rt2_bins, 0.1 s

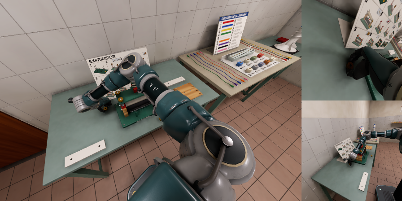R 618 -91 18, 0 0 -100, 55 -84 0, 30, tips 15 24 124, 24 69 125, 6 69 125, -10 40 66, -21 39 59. Base. Head -43 52. Camera 110 -54 609, 45 -42 -79, -68 -73 0

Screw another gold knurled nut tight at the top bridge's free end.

0 128 128 128 128 128 128 196 128 129 128 128 127 128 128 127 128 128 128 128 128 128 128 128 128 128 128 128
